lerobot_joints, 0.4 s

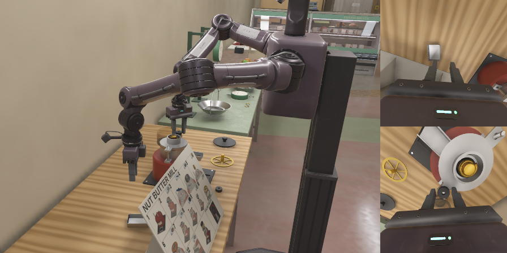R joints 108 13 -132 92 -51 16 -148, 494 -75 190, 0 0 -100, 69 72 0, 39. L joints 96 45 -119 79 -66 9 -41, 542 319 173, 0 0 -100, 25 -97 0, 30. Torso joints 819. Base. Camera 98 1282 780, 23 -90 -37, -97 -26 3
{"right_j1.pos": 108.1, "right_j2.pos": 12.6, "right_j3.pos": -132.4, "right_j4.pos": 91.9, "right_j5.pos": -51.2, "right_j6.pos": 16.4, "right_j7.pos": -147.6, "right_grip.pos": 35, "left_j1.pos": 95.6, "left_j2.pos": 45.0, "left_j3.pos": -119.3, "left_j4.pos": 78.5, "left_j5.pos": -65.6, "left_j6.pos": 8.8, "left_j7.pos": -40.9, "left_grip.pos": 28, "t1.pos": 818.6, "forward.pos": 0.0, "left.pos": 0.0, "turn_left.pos": 0.0}

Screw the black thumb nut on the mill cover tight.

{"right_j1.pos": 108.7, "right_j2.pos": 12.0, "right_j3.pos": -133.3, "right_j4.pos": 92.0, "right_j5.pos": -50.3, "right_j6.pos": 17.1, "right_j7.pos": -152.7, "right_grip.pos": 35, "left_j1.pos": 95.6, "left_j2.pos": 45.0, "left_j3.pos": -119.3, "left_j4.pos": 78.6, "left_j5.pos": -65.6, "left_j6.pos": 8.8, "left_j7.pos": -40.9, "left_grip.pos": 28, "t1.pos": 818.6, "forward.pos": -0.1, "left.pos": 0.0, "turn_left.pos": 0.0}
